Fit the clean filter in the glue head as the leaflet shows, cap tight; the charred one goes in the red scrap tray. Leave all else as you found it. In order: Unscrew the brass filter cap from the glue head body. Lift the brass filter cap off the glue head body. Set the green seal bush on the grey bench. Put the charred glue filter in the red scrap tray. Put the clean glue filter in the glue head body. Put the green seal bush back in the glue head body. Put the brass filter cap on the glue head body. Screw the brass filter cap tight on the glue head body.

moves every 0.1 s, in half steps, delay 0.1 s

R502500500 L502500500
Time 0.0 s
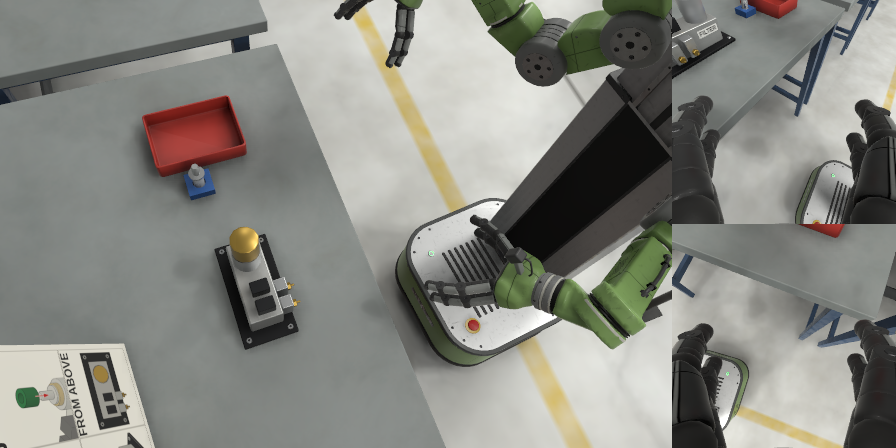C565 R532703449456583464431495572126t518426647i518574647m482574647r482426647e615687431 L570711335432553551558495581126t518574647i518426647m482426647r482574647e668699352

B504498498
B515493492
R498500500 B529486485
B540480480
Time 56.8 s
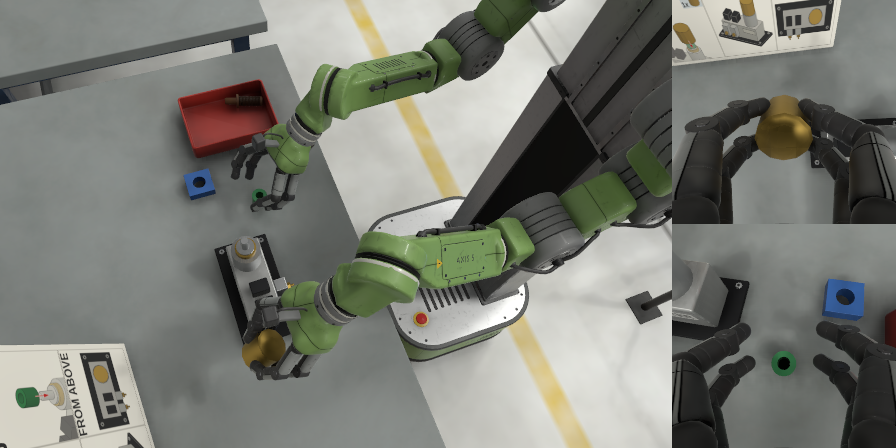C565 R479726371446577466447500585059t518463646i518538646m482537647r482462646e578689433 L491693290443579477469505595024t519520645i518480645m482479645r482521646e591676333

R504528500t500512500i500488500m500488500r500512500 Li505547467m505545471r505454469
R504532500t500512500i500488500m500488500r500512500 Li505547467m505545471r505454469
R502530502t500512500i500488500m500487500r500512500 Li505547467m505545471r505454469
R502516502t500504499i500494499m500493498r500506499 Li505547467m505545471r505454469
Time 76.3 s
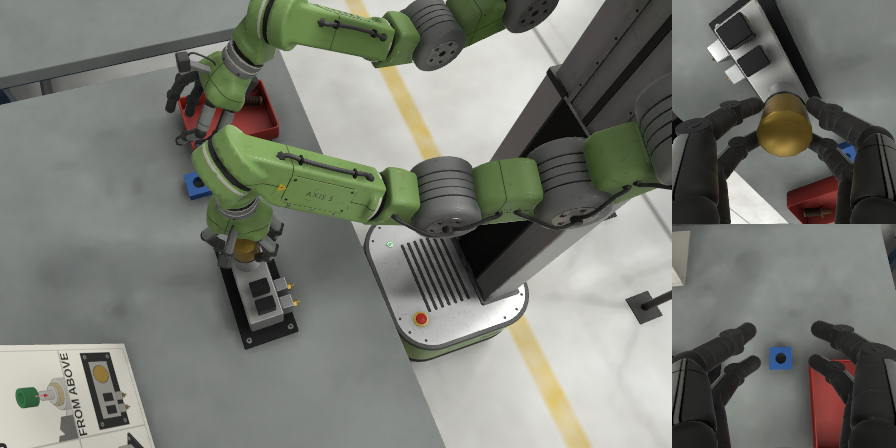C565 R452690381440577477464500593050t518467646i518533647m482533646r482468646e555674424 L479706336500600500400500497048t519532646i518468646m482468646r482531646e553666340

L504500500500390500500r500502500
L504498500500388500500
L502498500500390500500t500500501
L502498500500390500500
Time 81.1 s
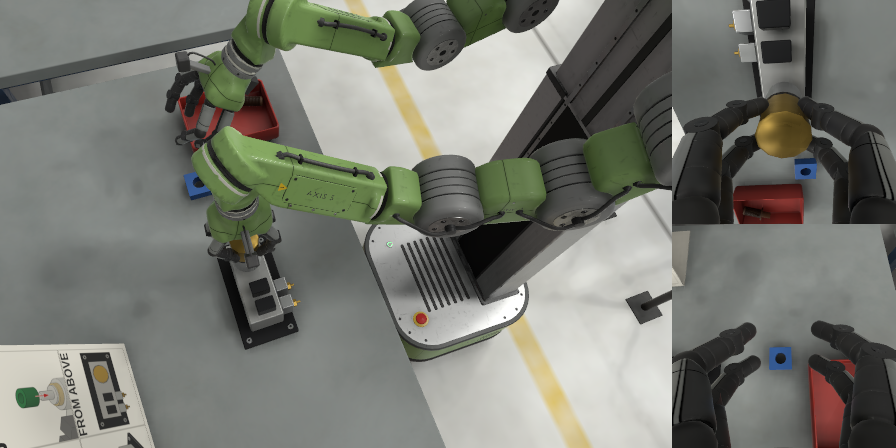C565 R452691382440577477464500593050t518467646i518533647m482533646r482468646e555673425 L479707336500600500400500492025t520519645i518478646m482480646r482520646e553667341

L504496500500602500500
L504496500500564500500
hold
L504496500500504502500t498468482i501546471m501544472r501457473
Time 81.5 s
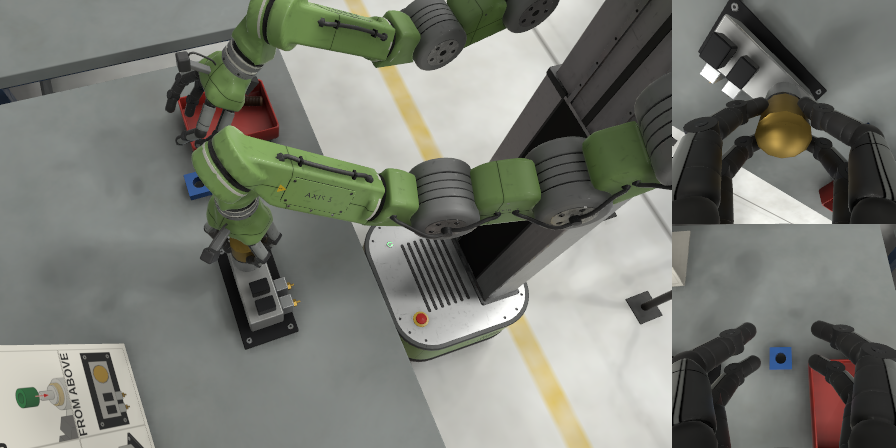C565 R452690381440577477464500593050t518467646i518533647m482533646r482468646e555673425 L479707336500600500413500549025t520519645i518478646m482480646r482520645e553668340

Lt498474488i501539479m501537480r501464481
Lt498475489i501537481m501535482r501467483
Lt499481492i501529487m501527488r501474488
L504496500500504500500t499493498i500511497m500510497r500490497
L504496500500510500500t500500499i500500501m500500501r500499500
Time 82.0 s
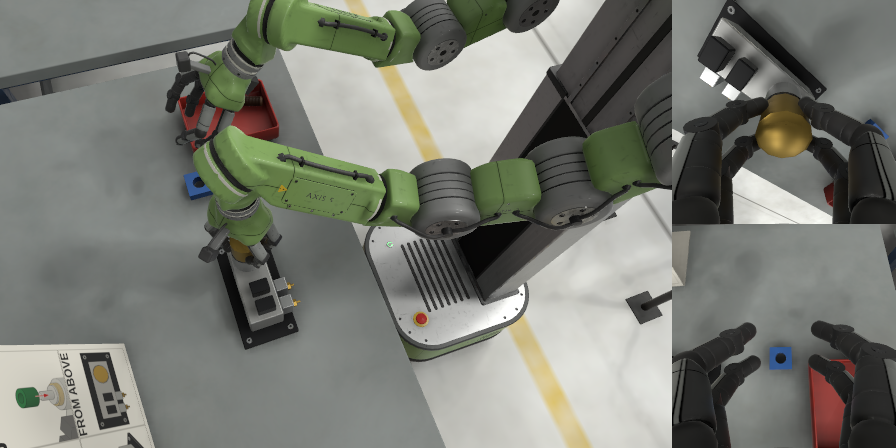C565 R452690381440577477464500593050t518467646i518533647m482533646r482468646e555673425 L479707336500600500413500550026t520520646i518478646m482480646r482521646e553668340

L504498500500502500500t500500499i500499500m500499500r500501500
L504498500500490500500t500501499i500499499m500499499
L504498500500482500500t500501499i500499499m500498499r500501499
L502498500500470500500t499504500i500496500m500494500r500505500
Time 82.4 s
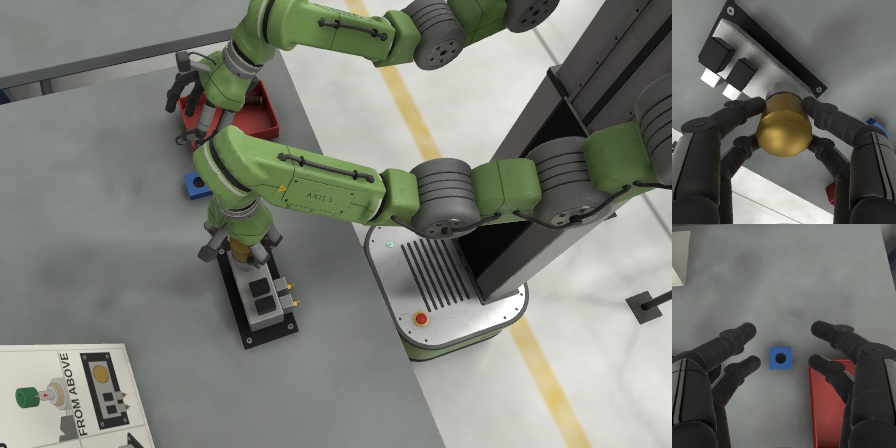C565 R452690382440577477464500593050t518467646i518533647m482533646r482468646e555673425 L479707336500600500412500548032t520523646i518475646m482477646r482523646e553668340

L502498498500434500500t499512500i500489500m500487500r500513500
L502498498500400500500t498513500i500488500r500514500
L504498500500386500500t499508501i500493500m500492500r500508500
L504498500500384500500e504490500
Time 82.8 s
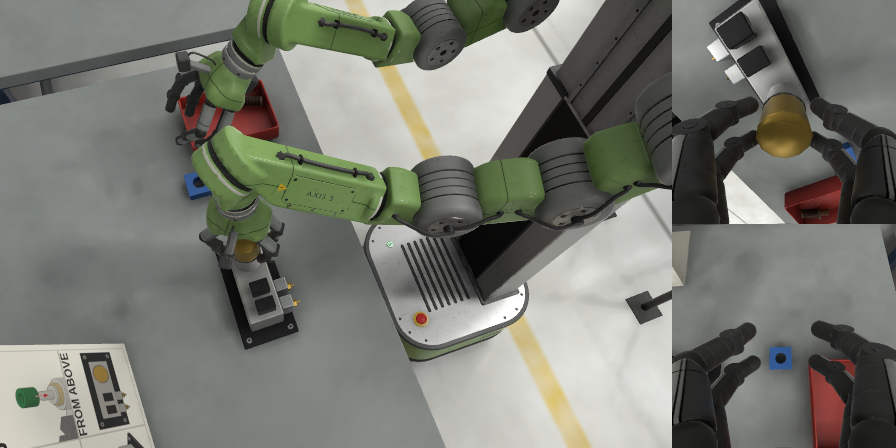C565 R452690381440577477464500593050t518467646i518533647m482533646r482468646e555673425 L479707336500600500400500494055t519535646i518465646m482466646r482535646e553665340

L504498500500384502500
L502500500500382500500
L502498500500382500500
L502496500500384500500
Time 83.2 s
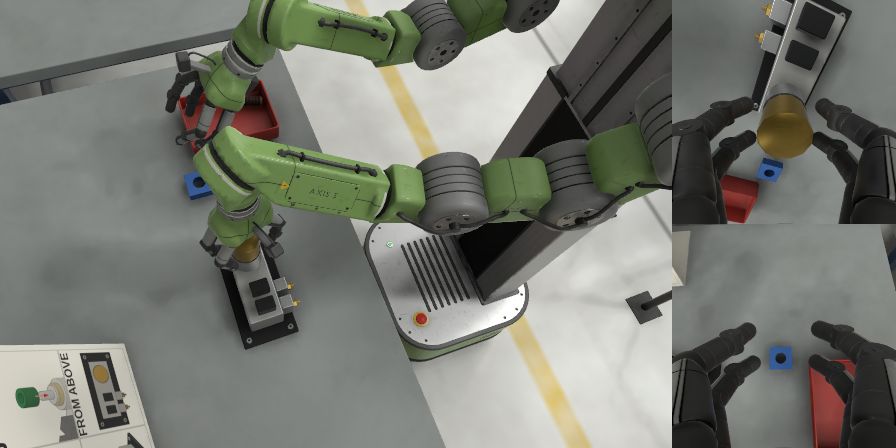C565 R452690381440577477464500593050t518467646i518533647m482533646r482468646e555673425 L479707336500600500441500419056t519536647i518464646m482464646r482536646e554662341

L504498500500384500500
L504500500500382500500e502486500
L502498500500384500500
L502498500500384502500
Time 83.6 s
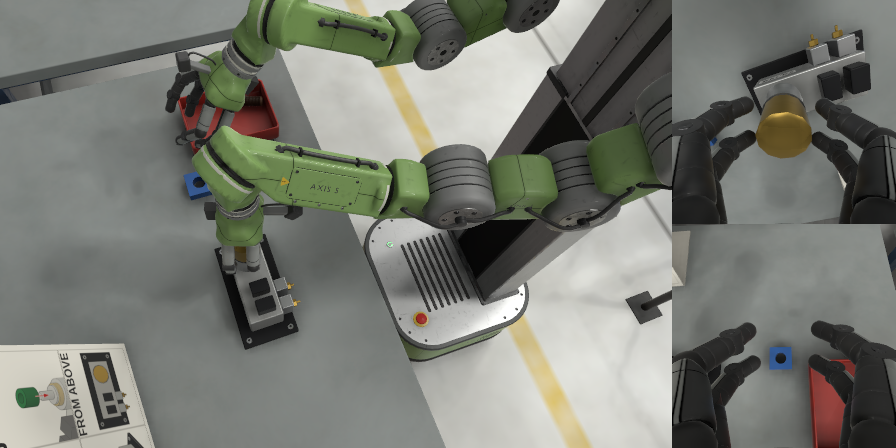C565 R452690381440577477464500593050t518467646i518533647m482533646r482468646e555673425 L479707336500600500525500403056t519536647i518464646m482464646r482536646e555658341

L504498500500384502500
L504498500502382500500
L502498500502382500500e498482498
L502498500500384500500
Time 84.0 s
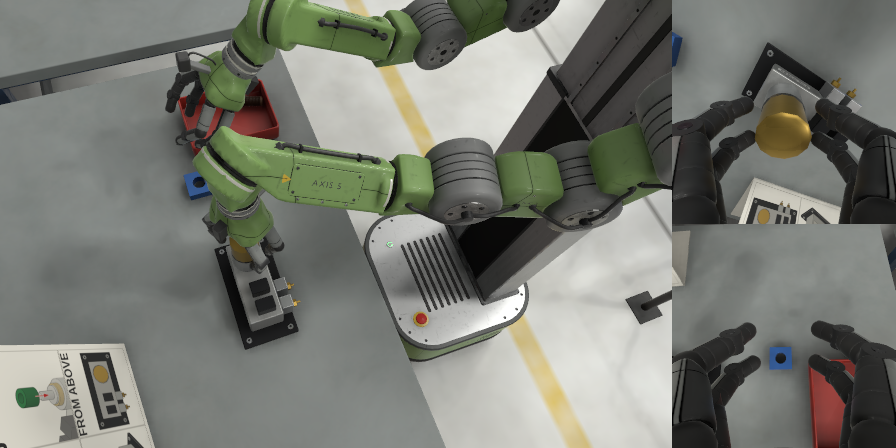C565 R452690382440577477464500593050t518467646i518533647m482533646r482468646e555673425 L479707336500600500590500457056t519536647i518464646m482464646r482536646e556654341

L504500500500384500500
L504498500500382500500e500490500
Re496500498 L504498500500384500500e498504500
L502498500500392502500e498502500
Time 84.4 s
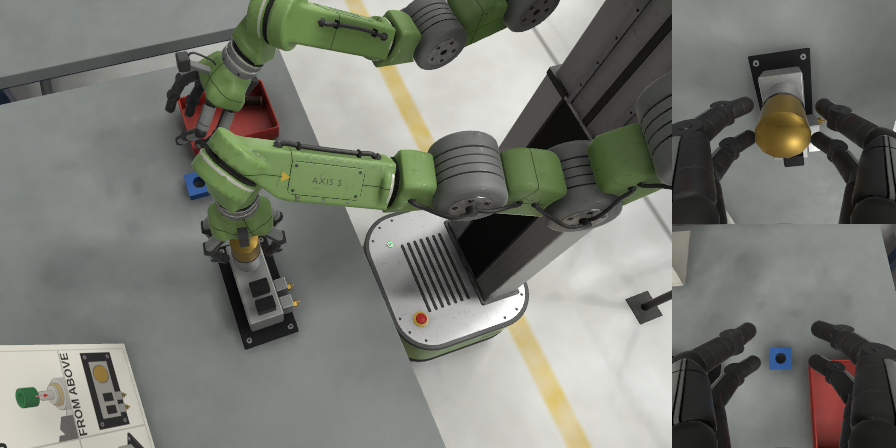C565 R452691382440577477464500593050t518467646i518533647m482533646r482468646e555673425 L479707336500600500591500542056t519536647i518464646m482464646r482536646e556652341

L502498500500432502500
L504498500500476500500
hold
L502498500500500500500
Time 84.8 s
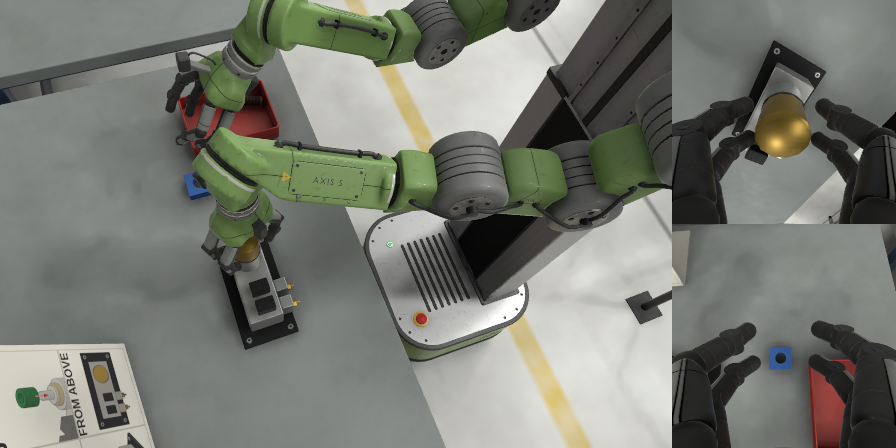C565 R452691382440577477464499593050t518467646i518533647m482533646r482468646e555673425 L479707336500600500566500575056t519536647i518464646m482464646r482536646e556651341

L502500500500496500500t500497500i500503500m500502500r500498500
L502498500500470500500t500491500i500508500m500508500r500492500e498500500
Re496498498 L502498500500446500500t500488500i500512500m500512500r500488500e496508500
L502498500500458500500t500488500i500512500m500512500r500489500
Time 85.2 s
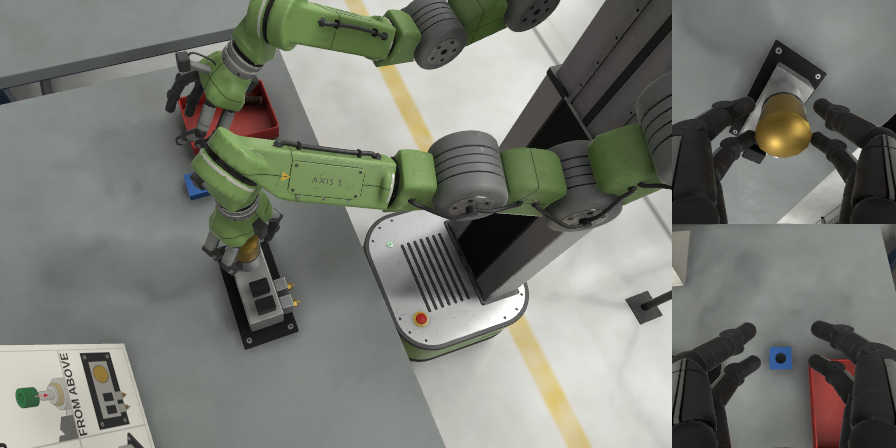C565 R452690381440577477464500593050t518467646i518533647m482533646r482468646e555673425 L479707336500600500554500584046t519530647i518469646m482468646r482532646e556652341

Lt500489500i500512500m500511500r500489500
L504498500t500494500i500499500m500504500r500496500
L504498500500508500500t500493497i500510496m500509497r500491497
L504500500500546500500t500479490i500531486m500529487r500472488
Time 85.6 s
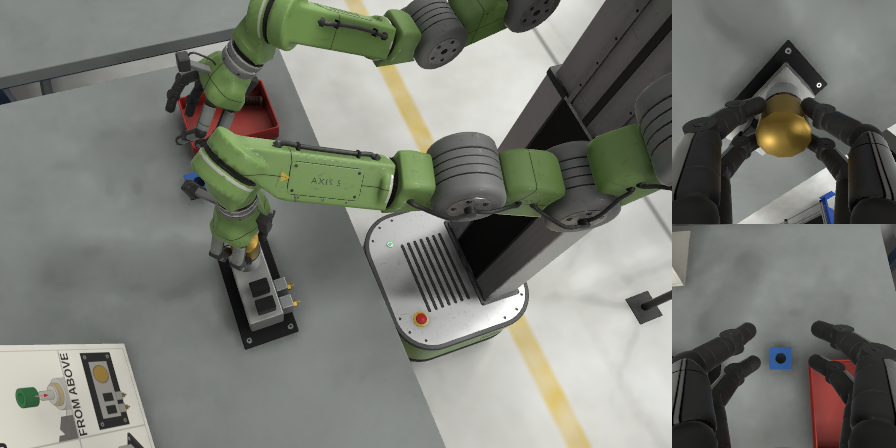C565 R452690382440577477464500593050t518467646i518533647m482533646r482468646e555672425 L479707336500600500543500590031t519522648i518475647m482476647r482524647e556652341

L502500500500588500500t500467482i500548472m500545473r500457475
L502498500500606500500t499465480i500550468m500548469r500454471
L504496500500610500500m500546470
L504496502500610500500i500548469
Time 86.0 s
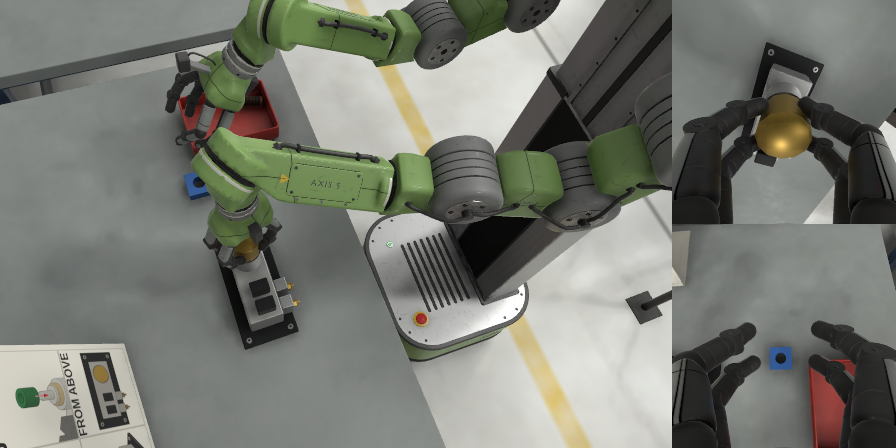C565 R452690381440577477464499593050t518467646i518533647m482533646r482468646e555673425 L479707336500600500588500547025t520519646i518478646m482480645r482521645e556655341

L504496502500610500500
L504496502500610500500
L504496502500610500500
L504496502500610500500
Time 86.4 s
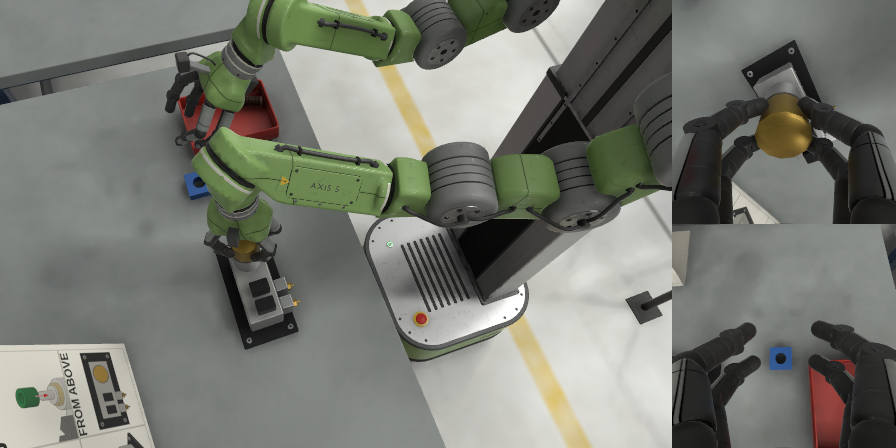C565 R452691381440577477464499593050t518467646i518533647m482533646r482468646e555673425 L479707336500600500594500467025t520519646i518478646m482480645r482520645e555659341

L504496502500610500500
L504496502500610500500
L504496502500610500500
L504496502500610500500
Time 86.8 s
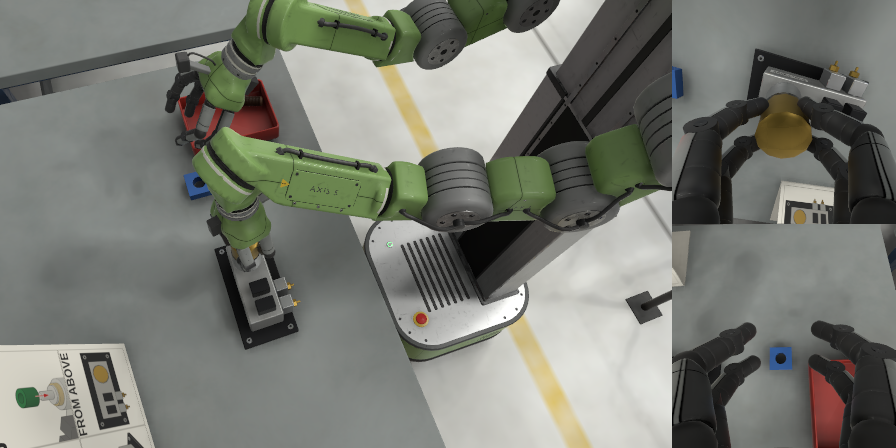C565 R452691381440577477464499593050t518467646i518533647m482533646r482468646e555673425 L479707336500600500540500408025t520519646i518478646m482480645r482521645e555662341

L504496502500610500500
L504496502500612500500
L504496502500610500500
L504496500498610500500
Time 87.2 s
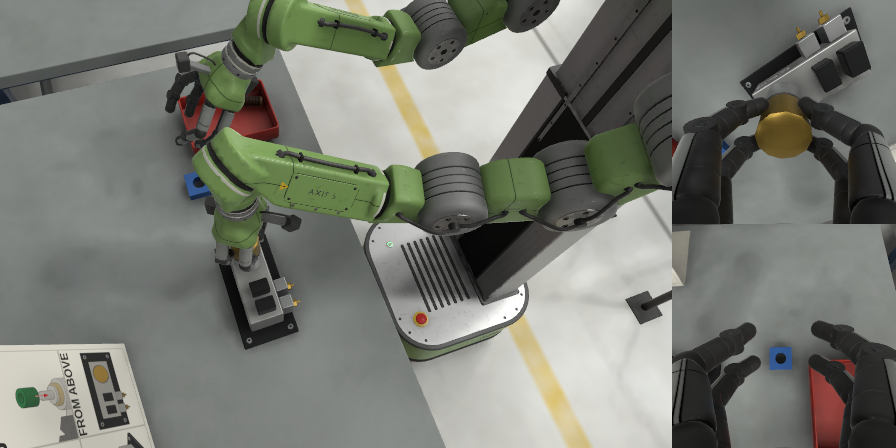C565 R452691381440577477464499593050t518467646i518533647m482533646r482468646e555673425 L479707336500600500459500409025t520519646i518478646m482480645r482521645e554665340

L504496500498610500500
L504496500500610500500
L504496500500610500500
L504496500500610500500
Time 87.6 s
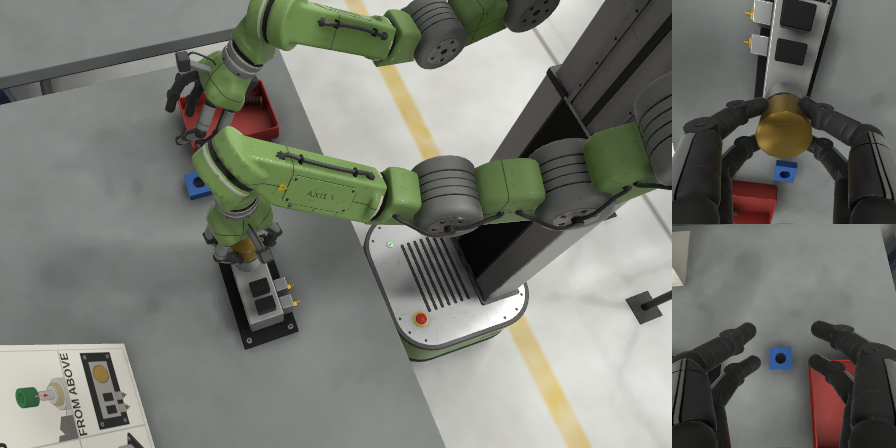C565 R452690382440577477464500593050t518467646i518533647m482533646r482468646e555673425 L479707336500600500405500468025t520519646i518478646m482480645r482521645e553667340

L504496500500602500500
L504496500498564500500i501548469m501545471r501455471
hold
Lt496467481i501548469m501544472r501456472
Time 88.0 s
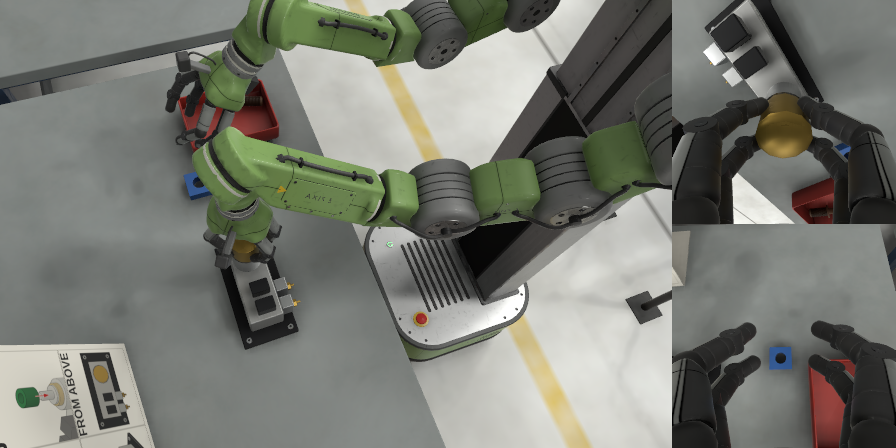C565 R452690382440577477464500593050t518467646i518533647m482533646r482468646e555673425 L479707336500600500403500525025t521519645i518478646m482481645r482520645e553669341

L502496498500504500500i501548469m501543472r501456472
Li501548469m502543472r502456472
Li502548469m502544472r502456472
L504496498500508502500i502548469m502544472r502456472
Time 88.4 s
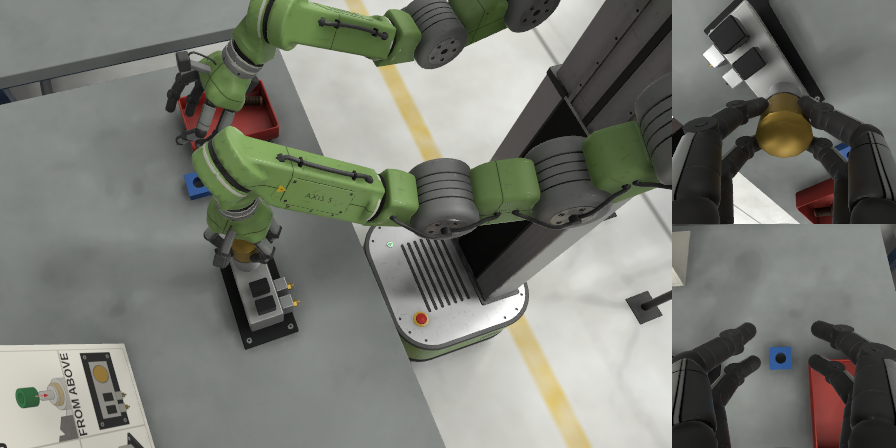C565 R452690382440577477464500593050t518467646i518533647m482533646r482468646e555672425 L479707336500600500403500525025t521519645i518478646m482481645r482520645e552668340

L504496498500526502500i502548469m502544471r502456472
L502496498498544500500i502548469m502543472r502456472
L502496498498538500500i502548469m502543472r502456472
Li502549468m502541472r502457472
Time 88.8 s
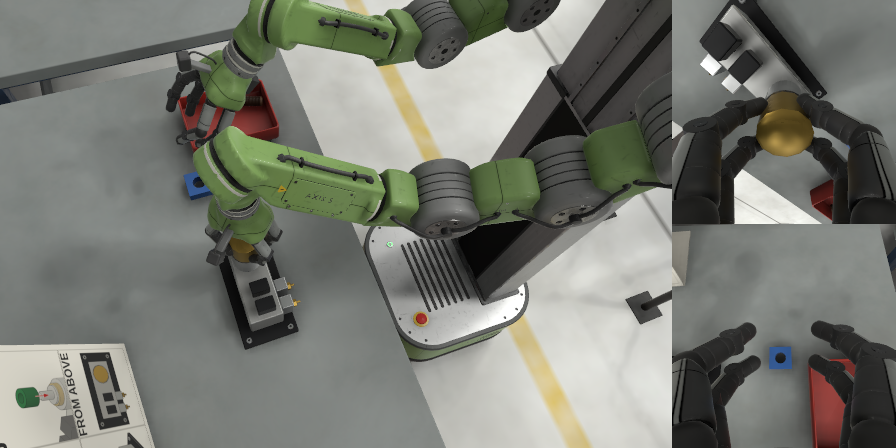C565 R453690382440577477464500593050t518467646i518533647m482533646r482468646e555672425 L480708336501600501409500540024t525518645i518478646m482484645r482519645e552669340

Lt492468481i502549468m502540473r502456472
Li503548469m503540473r503456472
Lt494473486i502539480m502532482r502465481
L500496496498508502500t498491497i501515496m501512496r501487496
L500496496498504502500t500501500i500501500m500499500r500500501
